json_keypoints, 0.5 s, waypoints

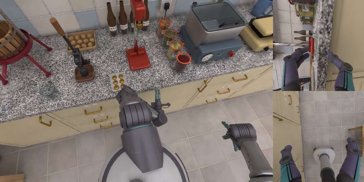R 416 63 126, 37 1 -93, 3 -100 0, 83, tips 0 -59 91, 8 58 92, -8 58 91. L 197 388 6, 22 96 -14, -3 -14 -99, 36, tips 0 24 96, 8 -24 96, -8 -23 97. Camera -5 61 762, 10 44 -89, 97 -23 0
{"right": {"points": [371.9, 61.5, 237.7, 415.1, 114.1, 126.2, 417.8, 10.9, 126.3], "thumb": [0.0, -58.6, 90.7], "index": [7.6, 58.3, 91.6], "middle": [-7.6, 58.0, 91.5]}, "left": {"points": [170.6, 271.9, 23.7, 196.3, 383.7, -21.2, 198.1, 391.5, 34.1], "thumb": [0.0, 23.5, 96.0], "index": [7.6, -23.9, 96.4], "middle": [-7.6, -23.3, 96.6]}}

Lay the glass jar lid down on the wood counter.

{"right": {"points": [372.1, 61.5, 237.8, 415.3, 114.0, 126.2, 417.9, 10.8, 126.4], "thumb": [0.0, -59.0, 91.2], "index": [7.6, 57.4, 91.8], "middle": [-7.6, 57.7, 91.8]}, "left": {"points": [177.4, 300.6, 90.6, 196.4, 382.1, 0.2, 203.4, 412.9, 46.9], "thumb": [0.0, 23.5, 95.9], "index": [7.6, -23.8, 96.4], "middle": [-7.6, -23.6, 96.6]}}
